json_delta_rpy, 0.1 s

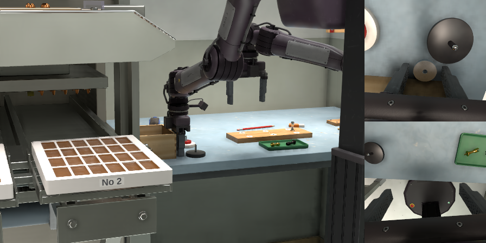R 443 8 962, 0 0 -100, 0 -100 0, 110. L 537 205 793, 0 0 -100, -99 17 0, 52. Camera -1181 1053 1272, 88 -44 -20, -45 -89 0

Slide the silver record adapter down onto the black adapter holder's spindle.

{"left": {"position": {"x": -0.3, "y": -0.3, "z": -0.3}, "grip": 0.11}}
